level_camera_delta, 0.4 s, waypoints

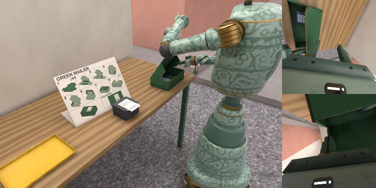R 277 638 1477, -74 36 57, -62 -1 -79, 2. L 163 475 1401, -41 86 31, -69 -51 52, 58. Base. Camera 764, -1 53 85, 100 2 0

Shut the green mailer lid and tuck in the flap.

R500502500500500499498 L530529469501499499500 B500500500
